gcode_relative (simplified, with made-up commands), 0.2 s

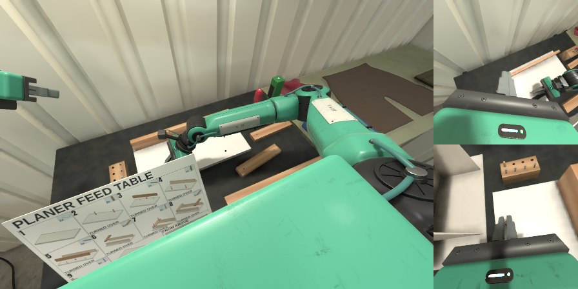R 477 15 67, 1 68 -73, 100 -1 0, 6. L 609 193 375, 56 -39 -73, -58 -81 -1, 0. Base. Head -25 55. Camera 121 -29 647, 52 -25 -82, -43 -91 0

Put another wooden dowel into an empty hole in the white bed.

T1 G91 G1 X0.0 Y4.4 Z-7.6 A0.0 B0.0 C0.0 S0.0
